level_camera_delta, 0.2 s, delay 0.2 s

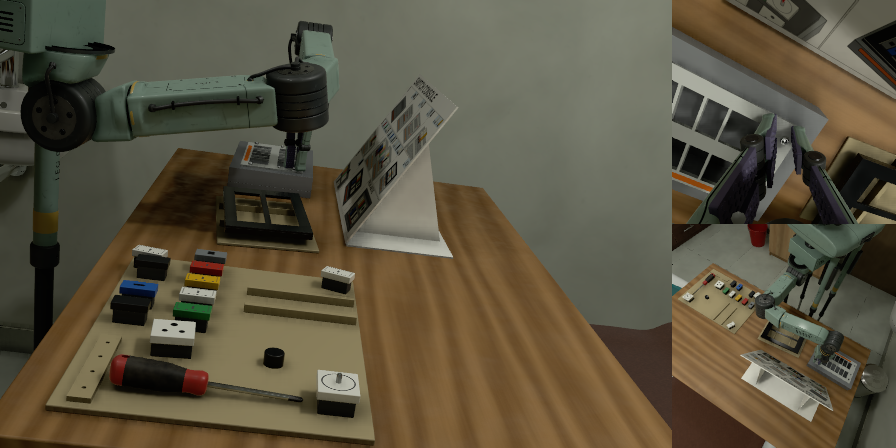R -24 386 1661, 0 100 0, 50 0 -86, 15. Base. Camera 454, 4 29 96, 99 -14 0

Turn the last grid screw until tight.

R497501503500411500485 B500500500
